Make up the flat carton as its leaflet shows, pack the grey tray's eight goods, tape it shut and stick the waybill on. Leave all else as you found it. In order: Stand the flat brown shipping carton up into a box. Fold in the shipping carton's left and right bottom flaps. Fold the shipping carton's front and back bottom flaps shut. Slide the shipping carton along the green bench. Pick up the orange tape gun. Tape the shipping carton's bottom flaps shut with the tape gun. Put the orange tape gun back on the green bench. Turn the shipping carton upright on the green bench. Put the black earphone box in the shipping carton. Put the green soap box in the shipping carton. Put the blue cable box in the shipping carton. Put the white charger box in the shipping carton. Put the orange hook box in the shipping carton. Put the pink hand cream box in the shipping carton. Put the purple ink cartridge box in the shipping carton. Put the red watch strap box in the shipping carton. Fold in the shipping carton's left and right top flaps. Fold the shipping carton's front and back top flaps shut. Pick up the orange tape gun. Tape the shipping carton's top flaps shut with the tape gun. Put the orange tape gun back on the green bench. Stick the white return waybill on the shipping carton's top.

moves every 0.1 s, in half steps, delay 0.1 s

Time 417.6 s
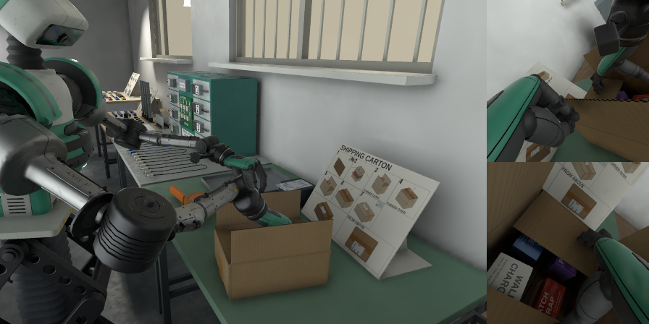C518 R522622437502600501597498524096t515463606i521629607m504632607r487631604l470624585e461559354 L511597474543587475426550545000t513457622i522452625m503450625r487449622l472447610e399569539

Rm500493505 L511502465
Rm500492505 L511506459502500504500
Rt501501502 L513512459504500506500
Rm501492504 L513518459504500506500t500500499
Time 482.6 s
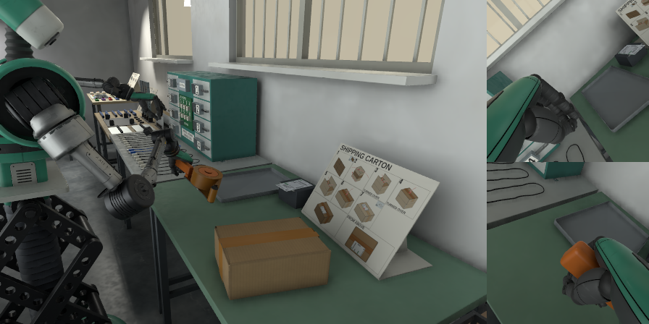C518 R434614553478596516561501579000t513549618i520537576m505534576r492528574l481528573e427586443 L409563599542591508411542483000t515458624i521448626m505451625r488449622l472415609e284523583

R477578535496506503500e475508530
R490574515e485508512
R498562504e488506501
R501546498
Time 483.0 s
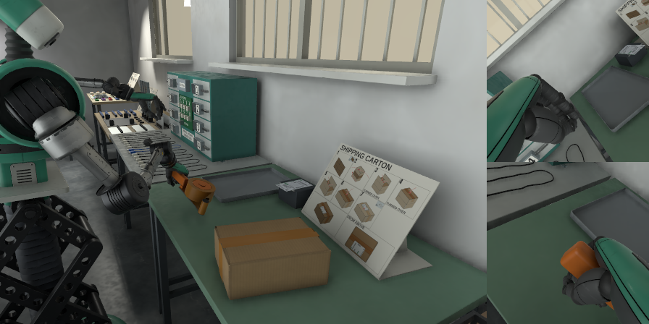C518 R429629562474595515564505577000t513549618i520537576m505534576r492528574l481528574e422588450 L409563599542591508411542483000t515458624i521448626m505451625r488449622l472415609e284523583

R501530498
R501514498
hold
R501498498
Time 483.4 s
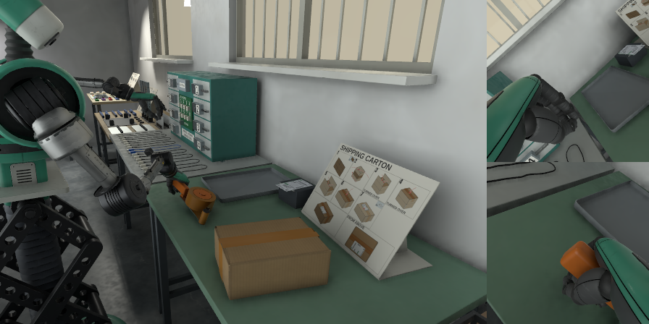C518 R429637562474595515564505577000t513549618i520537576m505534576r492528574l481528573e420588450 L409563599542591508411542484000t515458624i521448626m505451625r488449622l472415609e284523583

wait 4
R500498500
hold
hold
hold
Rt500482503i500499505m500502510r499504511l500505510
Rt504474503i501502508m500504511r499504512l499505510
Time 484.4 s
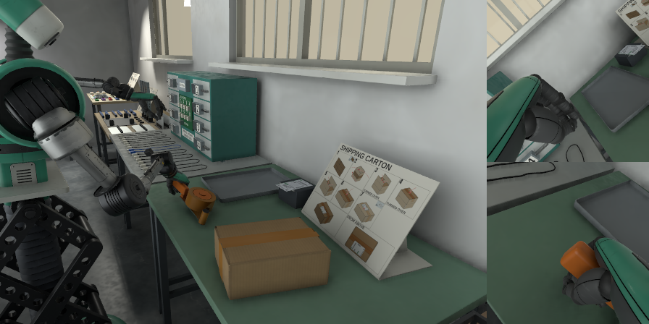C518 R429637562475596515564505577000t513549618i520537576m505534576r492528575l481528574e420588450 L409563599542591508411542484000t515458624i521448626m505451625r488449622l472415609e284523583

Rt508469503i502505510m500505511r498505512l498506510
R500498500498500499500t509464501i502506510m500506511r499507512l498507510
R500500500501500503500t499478501i501507510m500507511r499508511l498508509
Rt493490500i500508510m500508511r499509511l500509508
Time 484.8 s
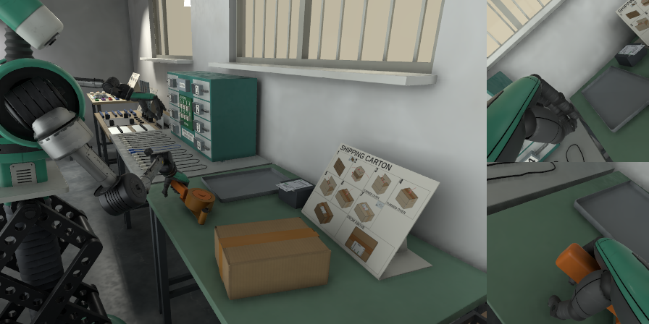C518 R429637562475596514564505577017t522509623i522542590m505540592r490536592l478536589e420588451 L409563599542591508411542484000t515458624i521448626m505451625r488449622l472415609e284523583

Rt492502500i499509509m500509510r499510510l498510508
Rt496504500i501510509m499510510r500511510l497511507
Ri501508507m500508508r499511509l495511507
Ri501503505m500505506r499508507l496512506
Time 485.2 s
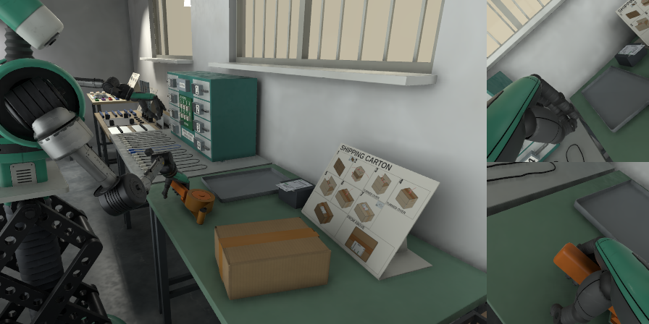C518 R429637562474595515564505577030t513507623i522554603m505552606r489549606l476549598e420588451 L409563599542591508411542484000t515458624i521448626m505451625r488449622l472415609e284523583

Rt500501500i500495502m500503505r499506505
Ri499492501m500502505r500504505l500504503
Rt501495501i500498503m500492501r500494502l500497502
Rt502489502i500511504m499508506r500512505l499509503
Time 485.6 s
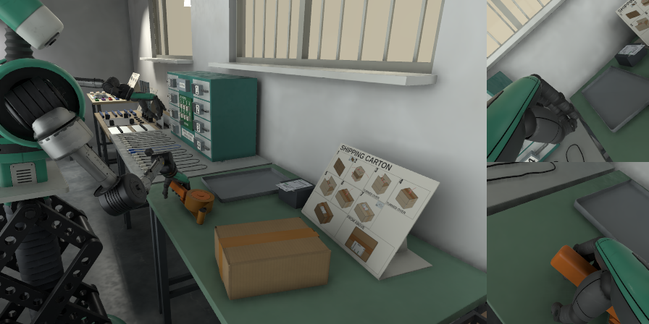C518 R429637562474595515564505577029t513509623i522550607m505556613r488557614l472559604e420588450 L409563599542591508411542484000t515458624i521448626m505451625r488449622l472415609e284523583

Ri500510503m499515507r500516506l499508503
Ri498514506m500515507r501516505l499511502
Ri496514505m500516506r500517503l501507501
Ri495515504m500517504r500517502l502507501
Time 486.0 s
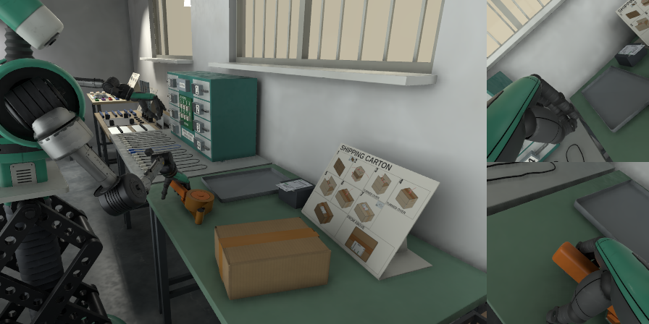C518 R429637562474595515564505577054t515498625i521565614m504569620r488571620l471568608e420588451 L409563599542591508411542484000t515458624i521448626m505451625r488449622l472415609e284523583

Ri497516503m500517504r499517501l502505501
Ri501516502m500516502r499513500l502504501
Ri504509502l501504501
Ri503499503l500504500
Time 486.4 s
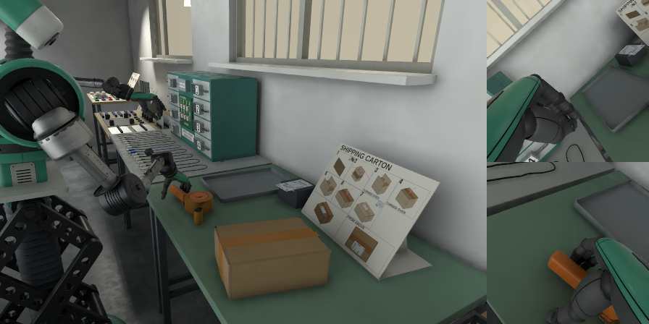C518 R429637562474595515564505577075t515498625i518586618m504591625r487592621l473576609e420588451 L409563599542591508411542484000t515458624i521448626m505451625r488449622l472415609e284523583

Ri502494503r500501500l500505500
Ri500495503l500505500
Ri500499503
R500498500i500502502l499503500
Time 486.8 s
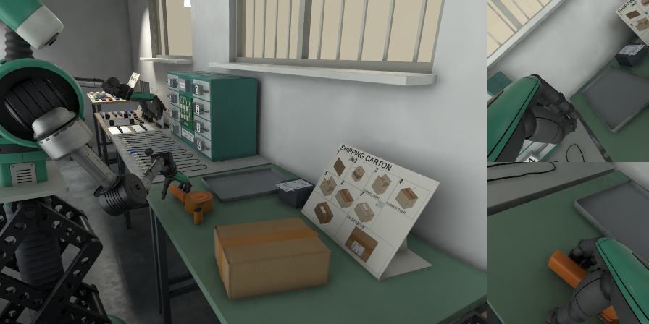C518 R429637562474595515564505577075t515498625i521582622m504594625r487594621l473582609e420588451 L409563599542591508411542484000t515458624i521448626m505451625r488449622l472415609e284523583

R500476500i500504502l499503500
R497446501i500505501l499503500
R497422501i500505501l500503500
R499412497i500505501l500504500
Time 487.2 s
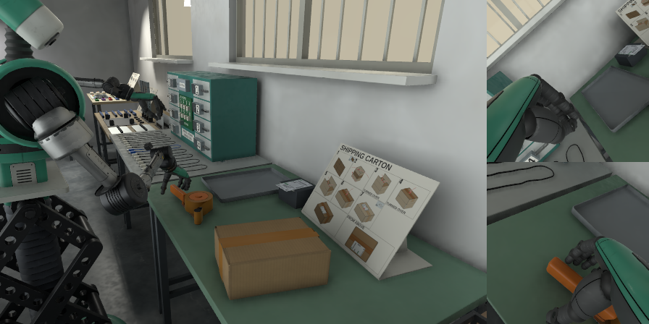C518 R429630562474595515564505577077t515498625i521587624m504594625r487594621l472586609e421588450 L409563599542591508411542484000t515458624i521448626m505451625r488449622l472415609e284523583

R510412485501500498500i500504501l499504499
R523418469501498494500i500503501l499506498
R538430450503496490500i500502500l499505498
R549444436506496488500e537488438
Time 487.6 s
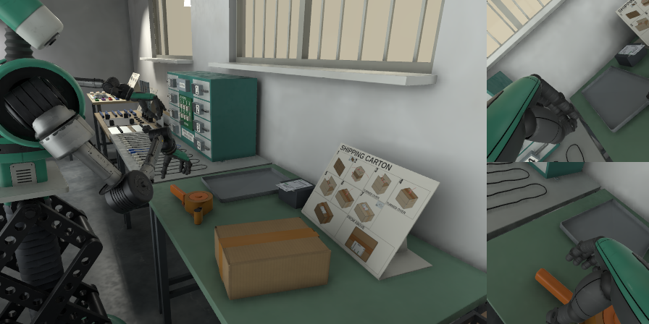C518 R432611558478596516564502577080t515498625i521593626m504594625r487594621l471592608e425586449 L409563599542591508411542484000t515458624i521448626m505451625r488449622l472415609e284523583

R556452428506496488500
R554452427505496487500
R556452428505496487500l500499500
R556452428505496487500
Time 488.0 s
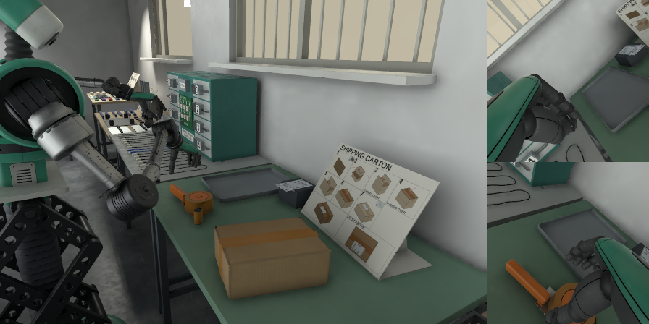C518 R444600542487597520561492579080t515498625i521593625m504594625r487594621l471594607e433583434 L409563598542591508411542484000t515458624i521448626m505451625r488449622l472415609e284523583

R555452429506496488500l500499501
R555452429507498486500l501498501
R556452428507498486500l500499500
R556452428505496487500l500502499
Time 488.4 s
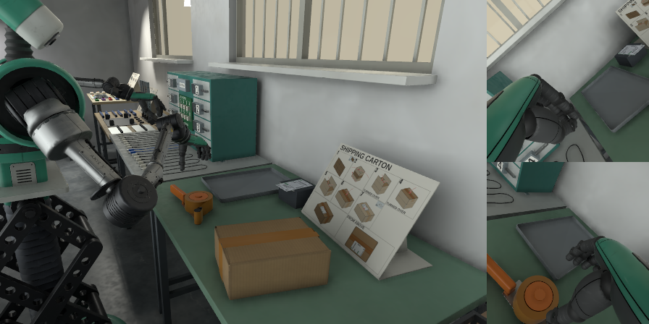C518 R457590527498597525558481579080t515498625i521593625m504594625r487594621l471592608e437578418 L409563599542591508411542484000t515458624i521448626m505451625r488449622l472415609e284523583

R556450428505496487500l500502500
R555450429506498488500l500499501
R555452429506498488500l500500501
R556454428506496485500l500501500
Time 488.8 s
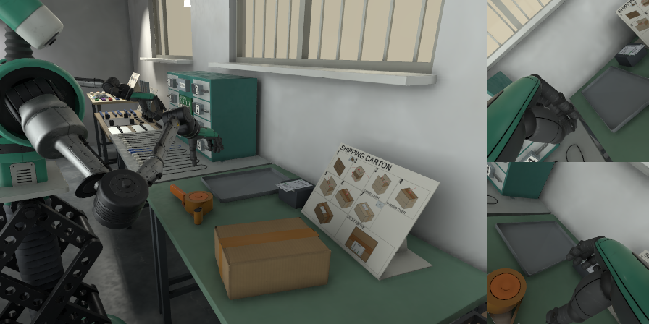C518 R469579512507595530554471579080t515498625i521593625m504594625r487594621l471593608e438569401 L409563599542591508411542484000t515458624i521448626m505451625r488449622l472415609e284523583

R557454426506496485500
R558452429506498488500
R558452429506498488500
R553454433506498488500e474440446
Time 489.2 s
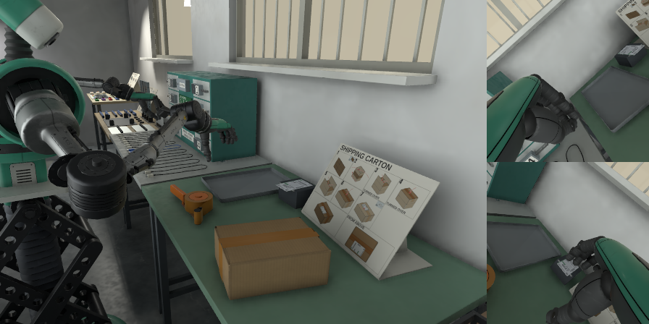C518 R482568496516592534548462579080t515498625i521593625m504594625r487594621l471594607e436554384 L409563598542591508411542484000t515458624i521448626m505451625r488449622l472415609e284523583

R534468457505498491500e481474472
hold
hold
hold
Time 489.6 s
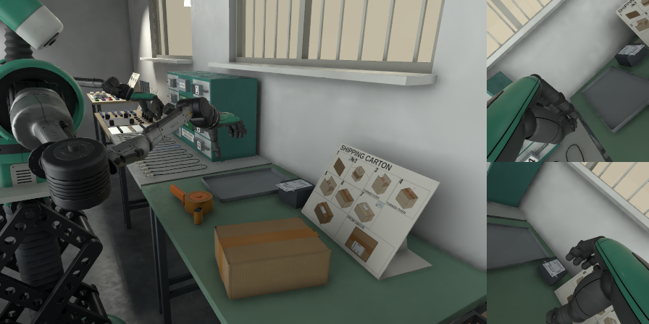C518 R488563489521591537545457579080t515498625i521593625m504594625r487594621l471594607e432546377 L409563598542591508411542484000t515458624i521448626m505451625r488449622l472415609e284523583

hold
hold
B501498497
B504491486
B509481470
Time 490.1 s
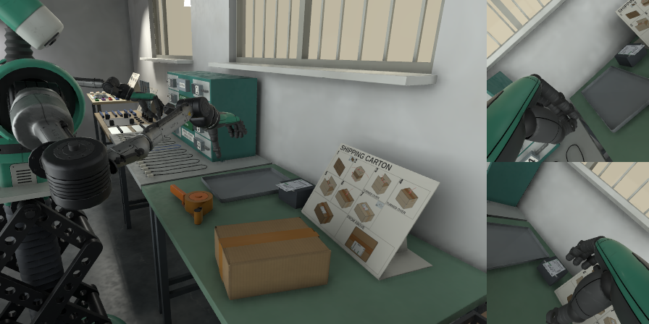C518 R488563488521591537545458579080t515498625i521593625m504594625r487594621l471594607e432546377 L410563598542591508411542484000t515458624i521448626m505451625r488449622l472415609e285523584

B513471455
R513506491 B516463443
B518457435
R502500494500500500500 B519455432
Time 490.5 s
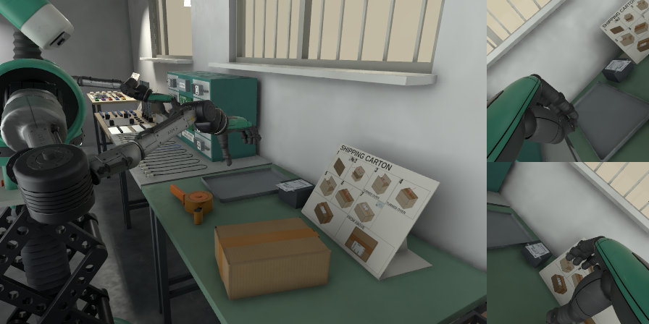C518 R500563464526591534554458572080t515498625i521593625m504594625r487594621l471594607e430546360 L436564584542591502410543495000t515458624i521448626m505451625r488449622l472415609e310523584

B518457434
B516462440
B513469451
B510478465
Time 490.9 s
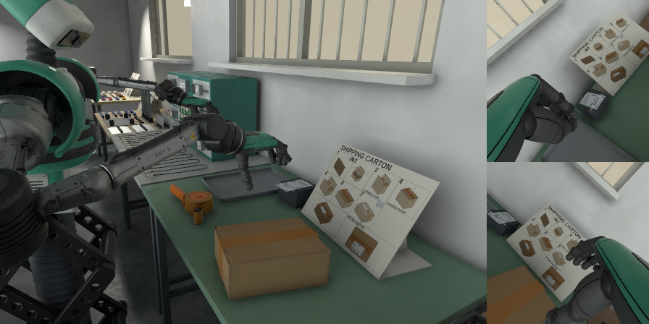C518 R513564423531591528568458561080t515498625i521593625m504594625r487594621l471594607e423546336 L473563553542591494410542513000t515458624i521448626m505451625r488449622l472415609e348523579

B506489482
hold
hold
hold
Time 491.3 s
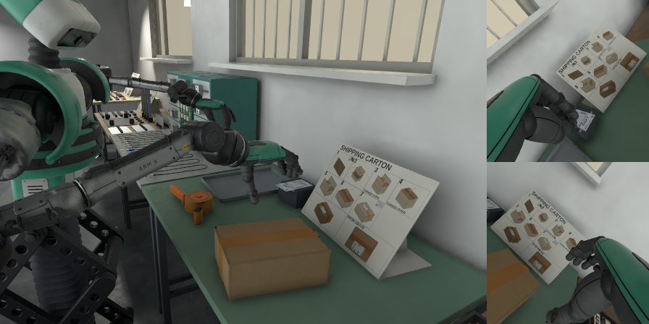C518 R515564409533591526571458556080t515498625i521593625m504594625r487594621l471594607e420546328 L483563541541591492411542519000t515458624i521448626m505451625r488449622l472415609e361523575

hold
hold
L524524496500490496500t500499499m499500500r500499500l500501500
L546550500501480490500t500504500i500496500m499494500r500494500l500505500
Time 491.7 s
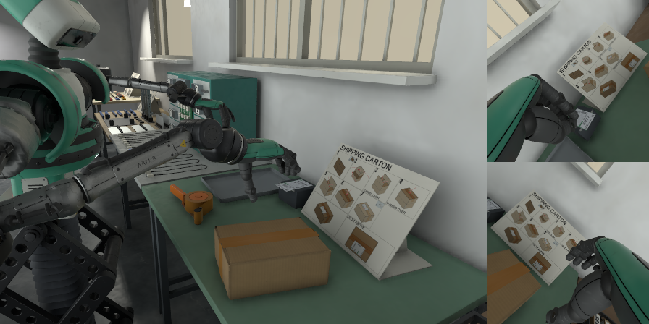C518 R514563410533591526571458556080t515498625i521593625m504594625r487594621l471594607e420546328 L483563542542591492411542519000t515458624i521448626m505451625r488449622l472415609e361523575

L560562502501474486500t500512501i501485502m500486501r500489500l500510500
L566568500503470484500t500516501i501489500m500483501r500485500l500512500
L570570499504468482500i500488499m500487500r500491500
L573572497504468482500i499494499r500493500
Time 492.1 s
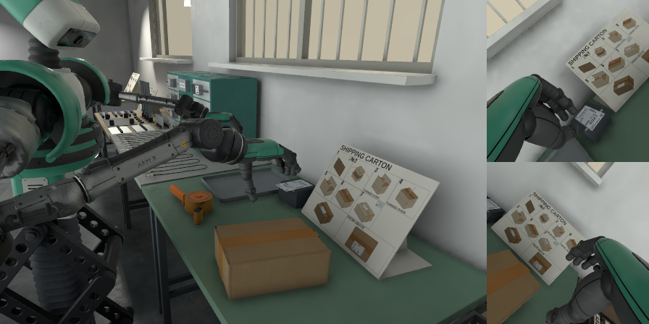C518 R514563410533591526571458556080t515498625i521593625m504594625r487594621l471594607e420546328 L495576542549587500413549504016t515469624i522438627m504438626r488439622l472425609e371540575

L573572497504466482500t501502500r500496500
L571574497502466482500
L570574499503468484500
L570576499503468484500e561592409
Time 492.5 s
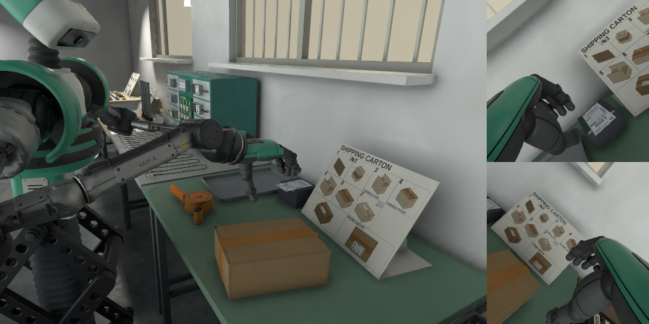C518 R514563410533591526571458556080t515498625i521593625m504594625r487594621l471594607e420546328 L511591542558580514421560485028t515475624i521432626m504431625r488431622l472429609e384565564

L571576497504468482500e564578400
L573574495504468482500e570562394
L555558493503474486500
L527528492
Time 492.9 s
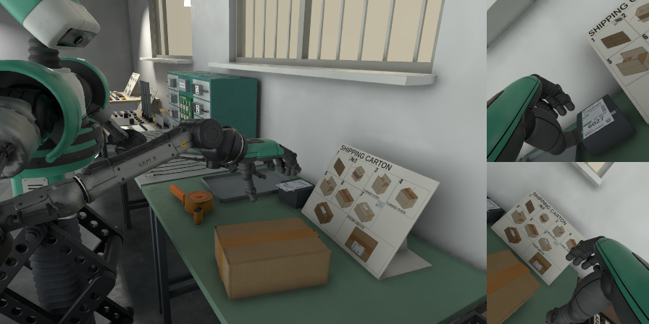C518 R514563410533591526571458556080t515498625i521593625m504594625r487594621l471594607e420546328 L526607543562573530434569469028t515475624i521432626m504431625r488431622l472429609e398582544

hold
L498498502
hold
hold
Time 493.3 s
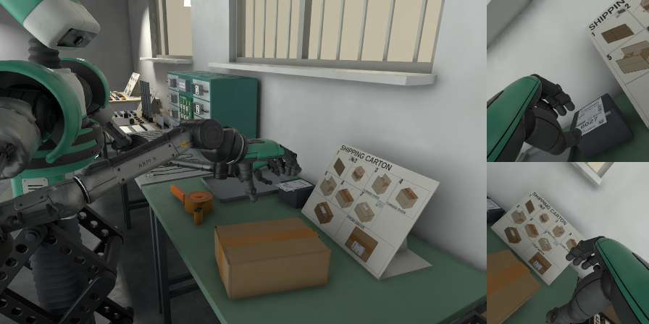C518 R514563410533591526571458556080t515498625i521593625m504594625r487594621l471594607e420546328 L529610542562571534438571467028t515475624i521432626m504431625r488431622l472429609e402584538

hold
L504502500
hold
hold
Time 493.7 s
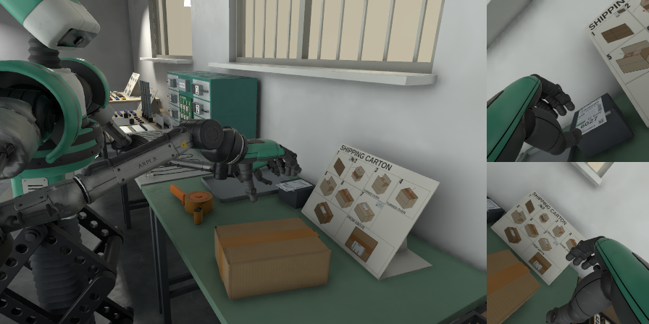C518 R514563410533591526571458556080t515498625i521593625m504594625r487594621l471594607e420546328 L530610542562571534438571467028t515475624i521432626m504431625r488431622l472429609e402584538

hold
L512524503
L524548506
L529554507
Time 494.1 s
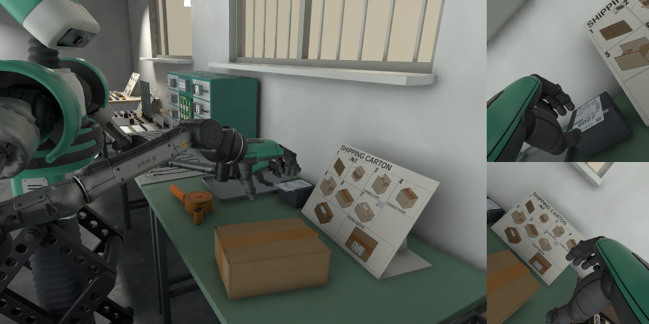C518 R514563410533591526571458556080t515498625i521593625m504594625r487594621l471594607e420546328 L532614543562571534438571467028t515475624i521432626m504431625r488431622l472429609e403584537

L529544509
L529528513
L529512515
L529504515
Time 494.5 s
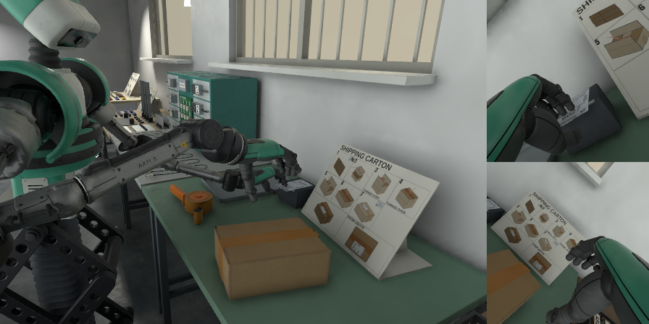C518 R514563410533591526571458556080t515498625i521593625m504594625r487594621l471594607e420546328 L538622545562571534438571467028t515475624i521432626m504431625r488431622l472429609e411583531

L525502512
L515500509
hold
hold
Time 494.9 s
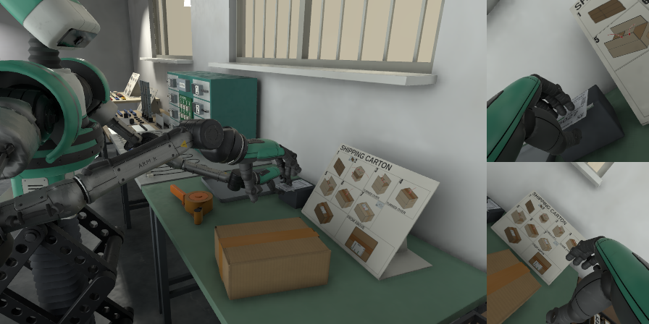C518 R514563410533591526571458556080t515498625i521593625m504594625r487594621l471594607e420546328 L543623548562571534438571467028t515475624i521432626m504431625r488431622l472429609e417580529

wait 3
Lt500495500i500506500m500505500r500505500l500505500
hold
Lt500495500i500506500m500505500r500505500l501505500
Lt500496500i500506500m500505500r500505500l501506500
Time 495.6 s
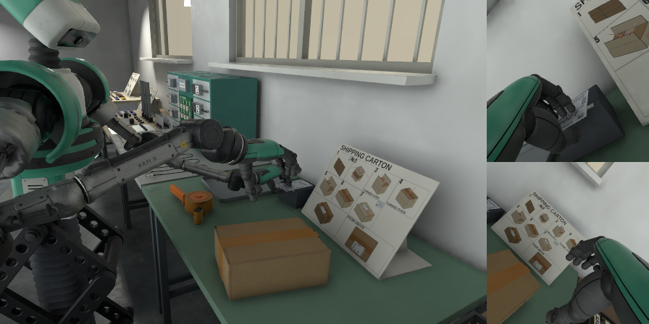C518 R514563410533591526571458556080t515498625i521593625m504594625r487594621l471594607e420546328 L543623548562571534438571467021t515471624i521436626m504435625r488435622l472433609e417580529

Lt500496500i500506500m500505500r500505500l500505500
Lt500496500i500507500m500505500r500505500l500505500
Lt499496500i500501499m501500500r500505500l500505500
Lt500495500m500499500r500505500l500505500
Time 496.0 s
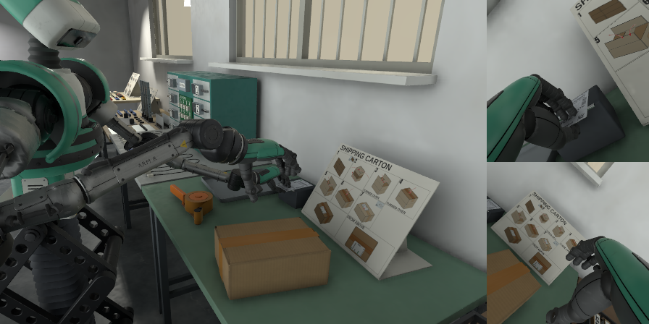C518 R514563410533591526571458556080t515498625i521593625m504594625r487594621l471594607e420546328 L542622548562571534438571467012t515468625i521441627m504440626r488441622l472439609e417580529

Lt500496499i499506498m500502499r500507500l500506500
Lt501493497i499509498m500504499r500502499
L502502502r500503499
Lr500503499
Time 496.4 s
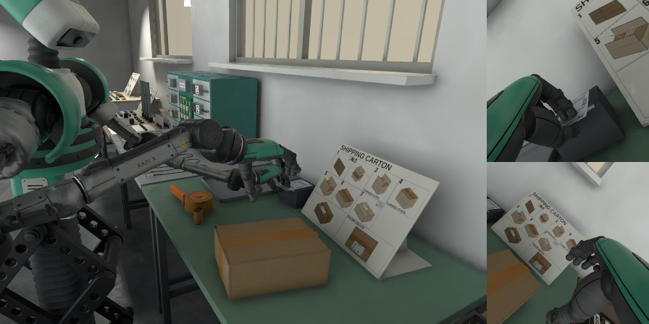C518 R514563410533591526571458556080t515498625i521593625m504594625r487594621l471594607e420546328 L542622548562570534438571467008t515466624i521444626m504441625r487445623l472446609e416580529

Lt500495499r500502499
Lm500502499r501502499
Li500506498
Lt501493498i500507498
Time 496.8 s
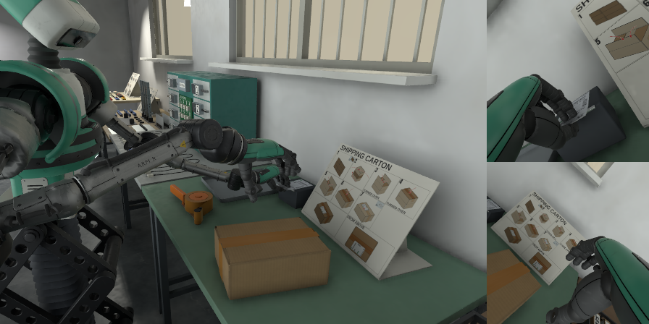C518 R514563410533591526571458556080t515498625i521593625m504594625r487594621l471594607e420546328 L543622548562570534438571467006t515465624i521444626m504442625r487445622l472447609e417580529

Lt501492498i500508498
Lt501491497i499508497m500503499
L496500500t501492498
L488490495i499509497
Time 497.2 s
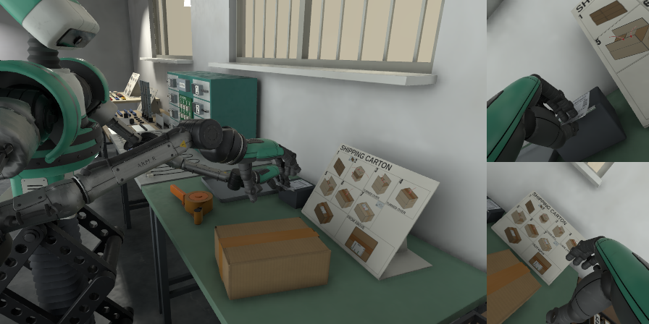C518 R514563410533591526571458556080t515498625i521593625m504594625r487594621l471594607e420546328 L542622548563570534438571467004t515463623i521445626m504443625r488446622l472447609e417580529

L479478490500500500500t500496499r500502499
L469460483502500496500t500496499i499510497m500503500l500502500
L465440483505498492500e459510528
L466428481505500490500t500494498m500501500e461506532
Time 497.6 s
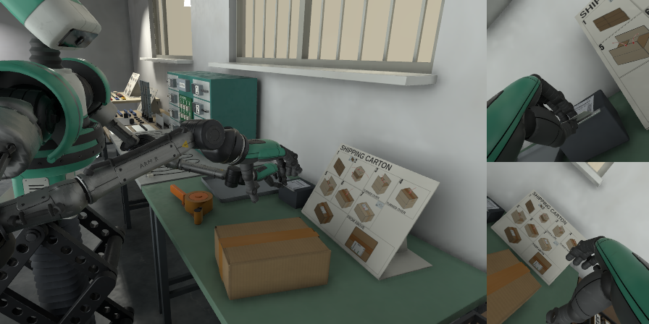C518 R514563410533591526571458556080t515498625i521593625m504594625r487594621l471594607e420546328 L539617546563569535439572467000t515460623i521449625m504445624r488447621l472447609e411582532

L467418483505500492500t501493498i500506498m500501499l500501500e463502531
L471408485503500492500l500501500e469500529
L473412471503502492500e478498520
L475432449505504492500m500502500e485504507
